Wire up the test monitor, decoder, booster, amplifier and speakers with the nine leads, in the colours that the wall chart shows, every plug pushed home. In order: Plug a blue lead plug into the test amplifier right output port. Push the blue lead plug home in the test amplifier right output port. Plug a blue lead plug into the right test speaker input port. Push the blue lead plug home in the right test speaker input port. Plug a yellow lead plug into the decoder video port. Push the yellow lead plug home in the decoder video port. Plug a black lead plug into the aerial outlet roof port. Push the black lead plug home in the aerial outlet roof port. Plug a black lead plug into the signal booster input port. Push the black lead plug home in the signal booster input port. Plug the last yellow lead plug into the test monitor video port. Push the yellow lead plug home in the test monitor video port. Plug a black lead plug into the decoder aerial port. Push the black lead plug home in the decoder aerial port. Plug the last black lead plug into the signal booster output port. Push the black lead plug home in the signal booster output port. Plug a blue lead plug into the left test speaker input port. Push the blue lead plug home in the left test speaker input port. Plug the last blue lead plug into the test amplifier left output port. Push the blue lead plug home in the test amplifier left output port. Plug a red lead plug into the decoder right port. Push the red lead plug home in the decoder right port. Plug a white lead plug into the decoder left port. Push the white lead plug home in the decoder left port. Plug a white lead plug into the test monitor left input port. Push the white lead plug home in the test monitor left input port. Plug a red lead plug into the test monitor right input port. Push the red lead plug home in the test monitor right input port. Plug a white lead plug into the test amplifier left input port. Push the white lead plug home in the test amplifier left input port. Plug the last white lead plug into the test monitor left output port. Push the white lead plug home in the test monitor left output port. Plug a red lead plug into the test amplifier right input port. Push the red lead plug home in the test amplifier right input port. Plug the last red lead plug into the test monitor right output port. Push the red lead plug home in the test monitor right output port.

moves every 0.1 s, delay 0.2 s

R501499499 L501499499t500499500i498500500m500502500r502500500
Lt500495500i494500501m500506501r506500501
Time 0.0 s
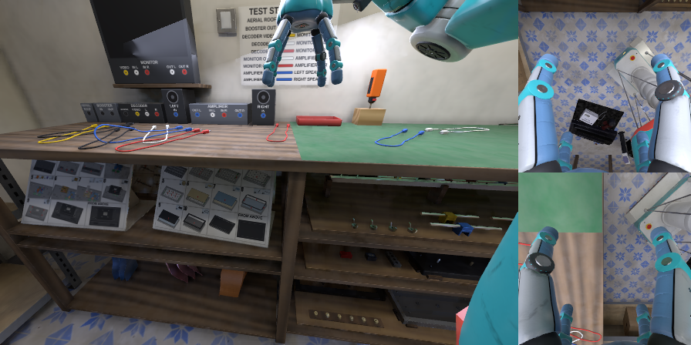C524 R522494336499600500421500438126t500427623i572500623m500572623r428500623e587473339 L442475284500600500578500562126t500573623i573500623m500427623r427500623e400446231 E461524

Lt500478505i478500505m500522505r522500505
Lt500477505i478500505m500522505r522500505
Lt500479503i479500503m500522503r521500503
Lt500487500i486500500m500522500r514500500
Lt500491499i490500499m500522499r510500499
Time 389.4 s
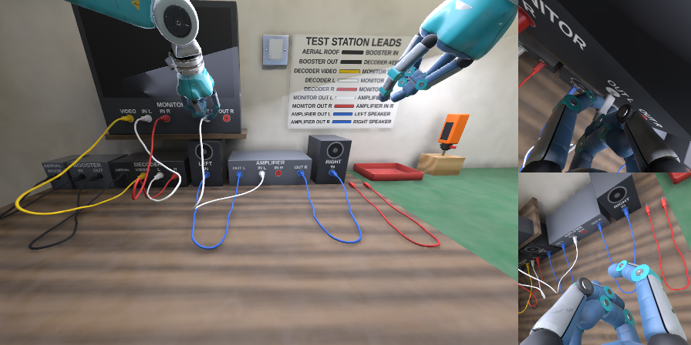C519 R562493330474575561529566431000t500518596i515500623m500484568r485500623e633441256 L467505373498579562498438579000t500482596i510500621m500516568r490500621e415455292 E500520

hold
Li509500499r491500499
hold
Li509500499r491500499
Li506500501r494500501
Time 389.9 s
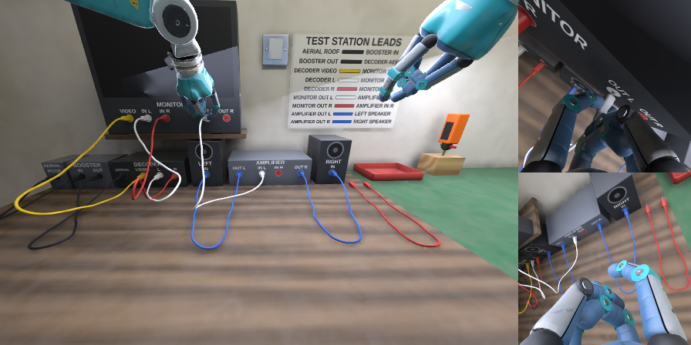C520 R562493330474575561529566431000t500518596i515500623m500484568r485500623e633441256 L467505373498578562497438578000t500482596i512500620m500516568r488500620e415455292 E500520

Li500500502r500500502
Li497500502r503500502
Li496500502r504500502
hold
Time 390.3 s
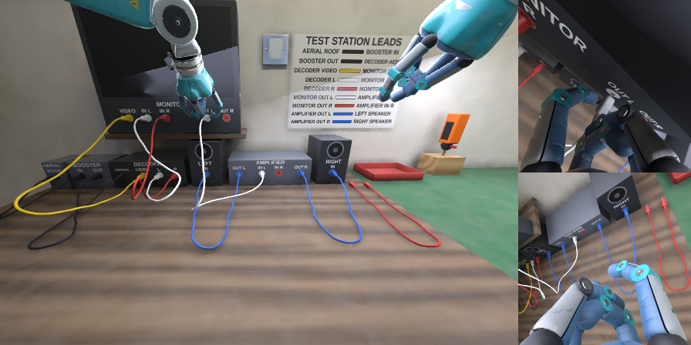C520 R562493330474575561529566431000t500518596i515500623m500484568r485500623e633441256 L467505373498578562497438578000t500482596i519500622m500517567r481500622e415455292 E500520

hold
hold
L501499493501499500500i499500500
L501500487502499500500
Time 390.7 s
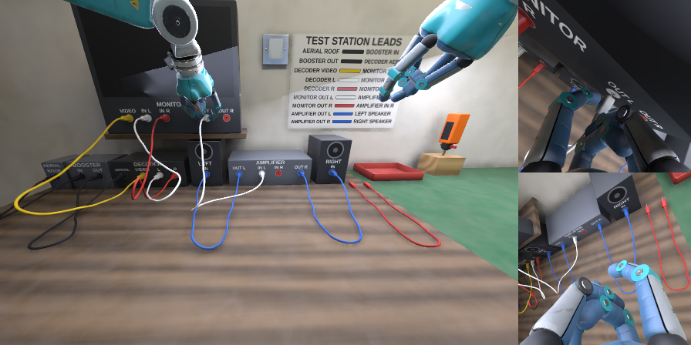C520 R562493330474575561529566431000t500518596i515500623m500484568r485500623e633441255 L467505373498578562497438578000t500482596i516500623m500516568r485500623e415455292 E500520

L500501487502499500500
L500502490502499500500
L501502495
L500500498
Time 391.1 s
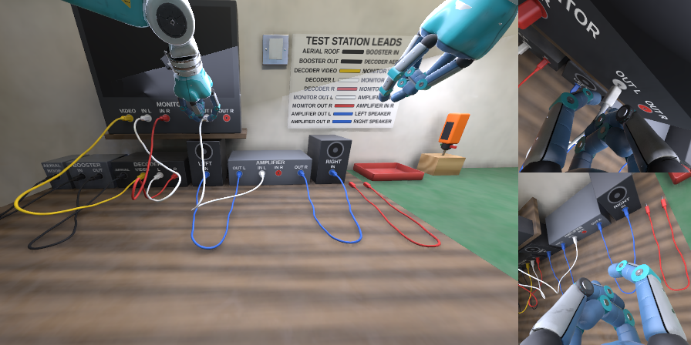C520 R562493330474575561529566431000t500518596i515500623m500484568r485500623e634441256 L468506368497577564496436577000t500482596i515500623m500516568r485500623e412455291 E500520

hold
hold
Li492500500r508500500
Li482500490r518500490
Li482500489r518500489
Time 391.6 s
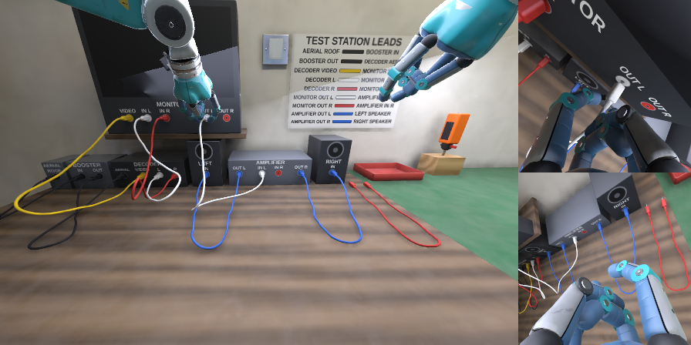C520 R562493330474575561529566431000t500518596i515500623m500484567r485500623e633441256 L468506368497577564496436576000t500483596i514500623m500516568r486500623e412455291 E500520

Li484500489r516500489
Li483500488r517500488
Li483500488r517500488
hold
hold
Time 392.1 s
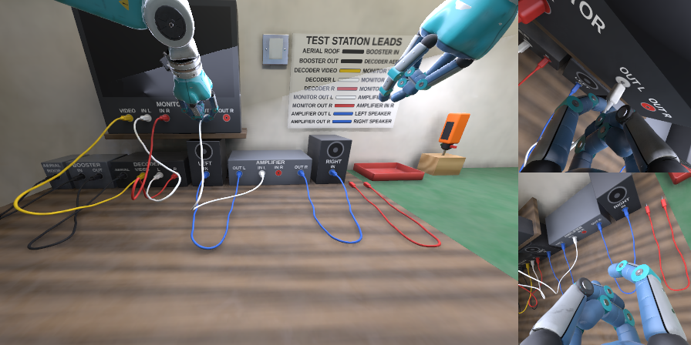C520 R562493330474575561529566431000t500518596i515500623m500484568r485500623e633441255 L467506368497577564496436577000t500483596i506500620m500516568r494500620e412455291 E500520

hold
L500498501
L500498503
L499498506
L498499508
L498498510
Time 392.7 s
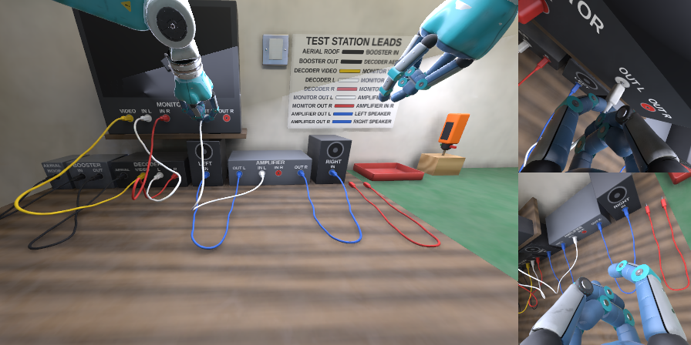C519 R562493330474575561529566431000t500518596i515500623m500484568r485500623e633441256 L468507369497577564496436577000t500482596i506500619m500516568r495500619e413455291 E500520

L498496512i488500492
L497495514i487500491
L497496517
hold
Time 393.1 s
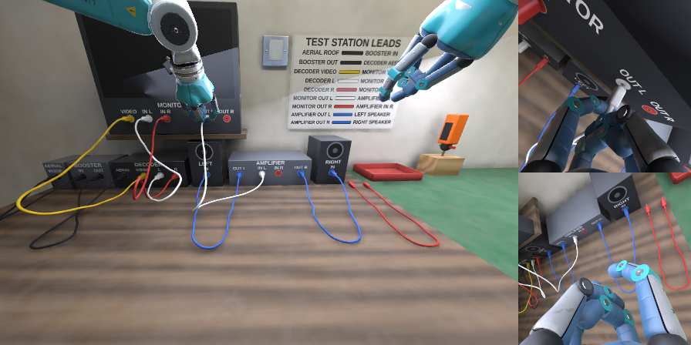C519 R562493330474575561529566431000t500518596i515500623m500484568r485500623e634441256 L467507370497578563497437577000t500482595i503500617m500516568r496500618e414456293 E500520

L497495515
L499494505
L500494499e498494498
L500495499
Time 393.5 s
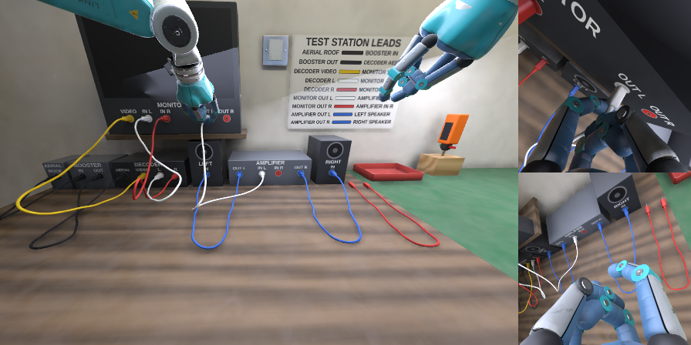C519 R562493330474575561529566431000t500518596i515500623m500484567r485500623e634441256 L467508371497577563497436577000t500482595i503500617m500516568r495500618e414456292 E500520

L500495499
hold
hold
Li505500504r497500502
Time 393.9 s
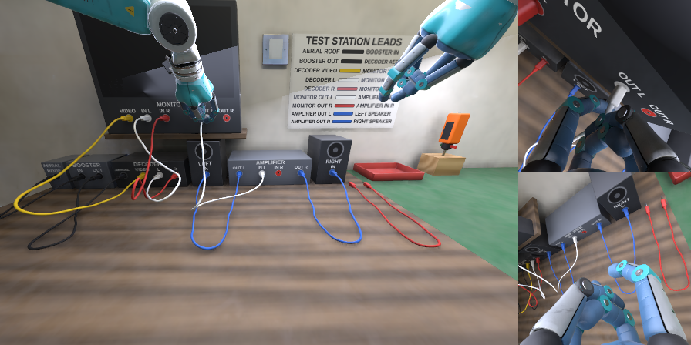C520 R562493330474575561529566431000t500518596i515500623m500484568r485500623e634441255 L467507370497577564496436577000t500482596i504500618m500516568r495500619e414455291 E500520

Li511500505r490500504
Li517500506r484500506
Li517500506r482500506
Li513500504r493500503
Li501500500r501500500
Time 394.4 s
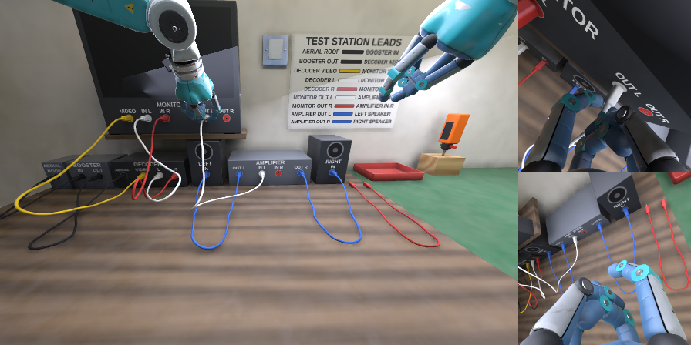C520 R562493330474575561529566431000t500518596i515500623m500484567r485500623e633441256 L467506370497576564496435576000t500482596i517500624m500516568r482500624e414455291 E500520

Li495500498r505500498
Li493500498r505500498
hold
hold
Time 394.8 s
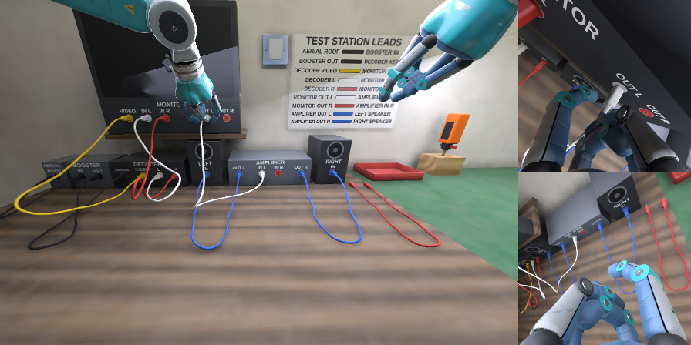C520 R562493330474575561529566431000t500518596i515500623m500484568r485500623e633441256 L467507370497577564496436576000t500482596i517500624m500516568r483500624e414455291 E500520

R506514509500501500500 L501492484500507500500
R511531519500502500500 L500486469501514500500
R513541524500505499500 L498484462501517500500
R513542525500507499500 L497486461500518500500
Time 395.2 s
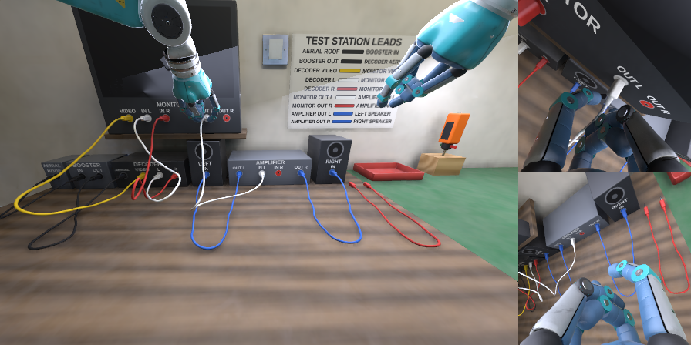C520 R564500334475575561528566430000t500518596i515500623m500484568r485500623e633444258 L468504364503576565504435576000t500482596i515500623m500516567r485500623e408453289 E500520

R513542526500508500500e492518521 L495487460500518500500
R514542526500508500500e490519521 L493488460500517500500
R514542526500508500500 L492488460500517500500e469491474
R514542526500508500500 L492488461500517500500e471492473
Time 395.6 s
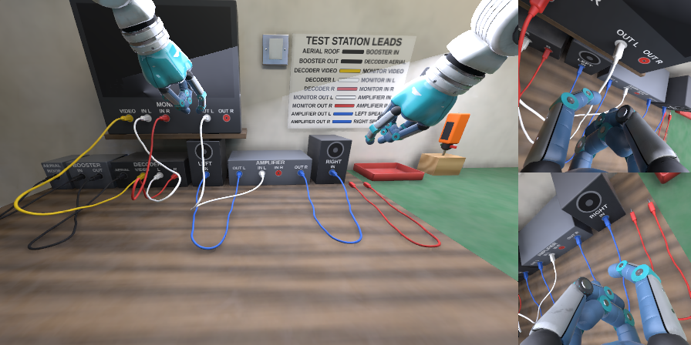C520 R570519346482576563521565427000t500518596i515500623m500484567r485500623e630452267 L466499347520576562523435572000t500483596i515500623m500516568r485500623e393449279 E500520

R514542527500508500500 L493489463500517499500e473495473
R514541527500507500500 L493490465500516499500
R515536528500507500500 L493491471500513500500
R515530528500507500500 L495493477500510500500
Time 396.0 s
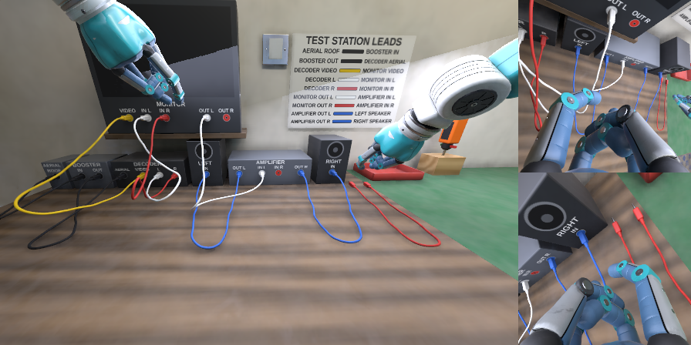C520 R576537358489576564512565425000t500518596i515500623m500484568r485500623e625463276 L463495331535575556540434563000t500482596i515500623m500516568r485500623e381446268 E500520

R513522524500505500500 L498495487500506500500
R509515517
R505506509
R502501503
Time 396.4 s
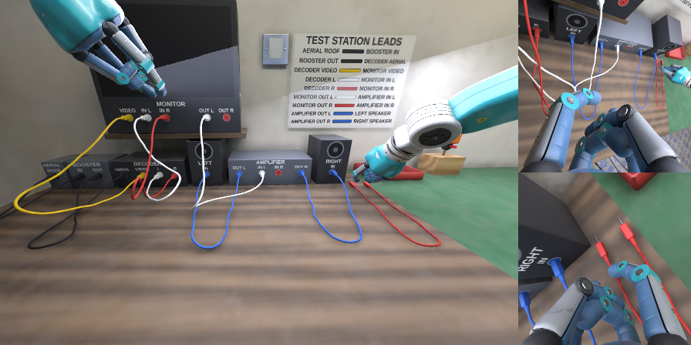C520 R582548369494577564507564424000t500518596i515500623m500484567r485500623e620472281 L462493325540575553546434559000t500483596i515500623m500516568r485500623e377446263 E500520

L500499499
hold
hold
hold
R499502511e489503508
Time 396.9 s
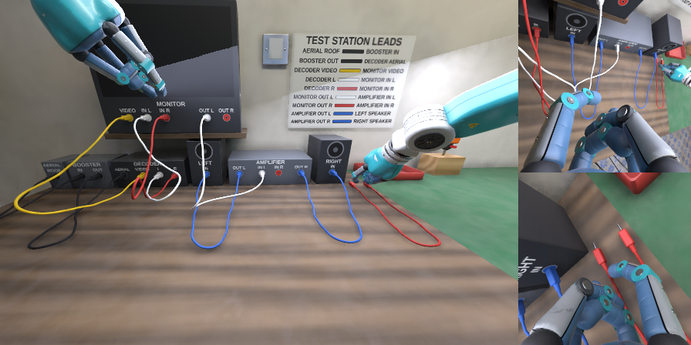C520 R582549370494576564507565424000t500518596i515500623m500484568r485500623e619472282 L462493325540575553546434559000t500482596i515500623m500516568r485500623e377446263 E500520

R498507521500499499500e480507513
R497510520500498499500e481511512
R498510512e486509508
R500509505e493508503
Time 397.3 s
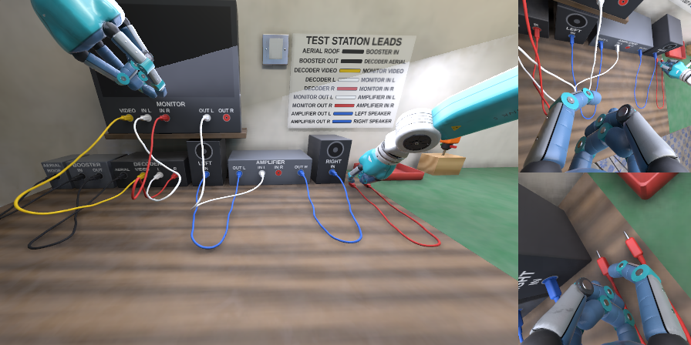C520 R582552376493577564508564424000t500518596i515500623m500484568r485500623e613475285 L462493325540575553546434559000t500482596i515500623m500517567r485500623e378446263 E500520

R500506501
hold
R500499500
hold
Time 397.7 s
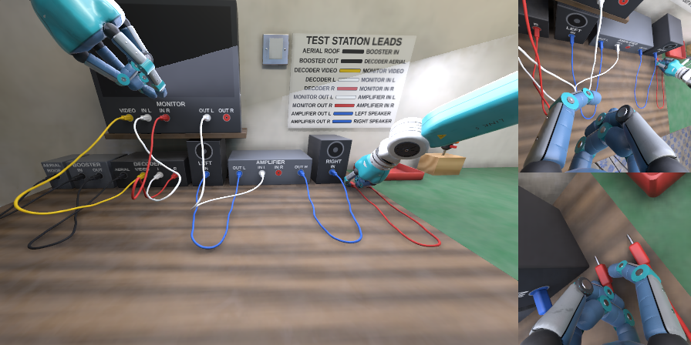C520 R581556377493577564508564424000t500518596i515500623m500484568r485500623e611478286 L462493325540575553546434559000t500482596i515500623m500516568r485500623e377446263 E500520

hold
Ri491500500r509500500
Ri484500493r516500492
Ri483500491r517500491
Ri482500489r518500489
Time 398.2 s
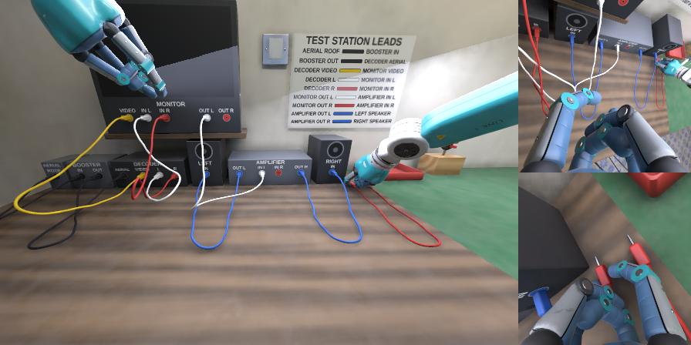C520 R581556378493577564508564424000t500518596i512500623m500484568r488500623e611478287 L462493325540575553546434559000t500482596i515500623m500517567r485500623e377446263 E500520

Ri482500489r518500489
hold
hold
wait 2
R501487493
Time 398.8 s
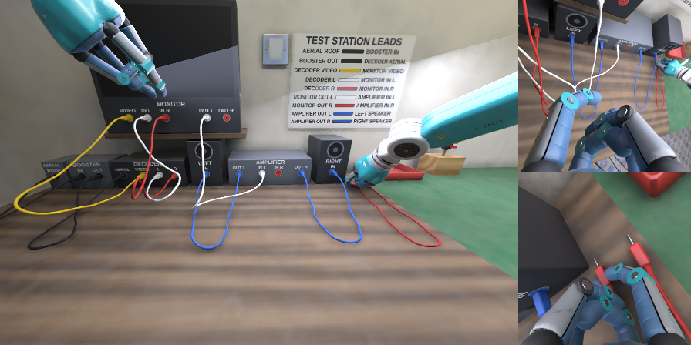C520 R581556378493577564508564424000t500518596i510500622m500484568r490500622e611478287 L462493325540575553546434559000t500482596i515500623m500516568r485500623e377446263 E500520

R501474485
R500462479
R496459475
R489460471500501501500e516470485
